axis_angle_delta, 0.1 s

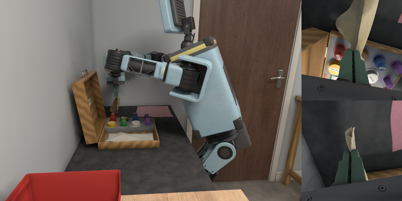R 610 -146 985, 0 -1 -100, -90 -44 1, 2. L 535 12 984, 1 1 -100, -90 -44 -1, 2. Base. Camera -96 1188 1332, 31 -91 -28, -95 -32 0

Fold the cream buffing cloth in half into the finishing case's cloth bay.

right position: -1.7 2.1 1.2; rotation: 0.22 0.01 0.97 1.1; gripper: 0.0
left position: -2.1 1.9 1.3; rotation: -0.17 0.39 0.90 1.4; gripper: 0.0
base: 0.0 0.0 0.0
